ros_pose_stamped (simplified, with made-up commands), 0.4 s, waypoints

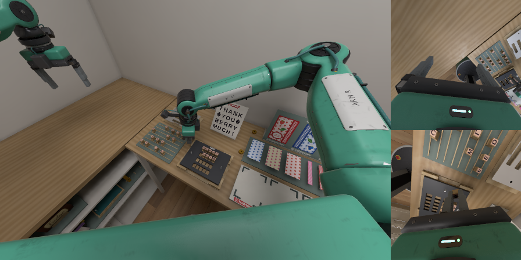R 489 -23 82, 0 0 -100, 100 -9 0, 13. L 644 413 298, 0 0 -100, 0 -100 0, 110. Camera 133 -7 563, 64 -8 -76, -12 -99 0
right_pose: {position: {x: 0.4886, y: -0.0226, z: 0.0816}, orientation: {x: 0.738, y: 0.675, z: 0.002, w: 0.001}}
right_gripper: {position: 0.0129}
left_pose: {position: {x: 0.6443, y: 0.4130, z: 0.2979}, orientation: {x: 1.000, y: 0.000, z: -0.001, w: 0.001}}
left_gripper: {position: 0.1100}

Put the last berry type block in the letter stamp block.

right_pose: {position: {x: 0.4425, y: -0.0672, z: 0.0693}, orientation: {x: 0.889, y: 0.459, z: -0.002, w: 0.002}}
right_gripper: {position: 0.0081}
left_pose: {position: {x: 0.6443, y: 0.4128, z: 0.2981}, orientation: {x: 1.000, y: 0.000, z: -0.001, w: 0.000}}
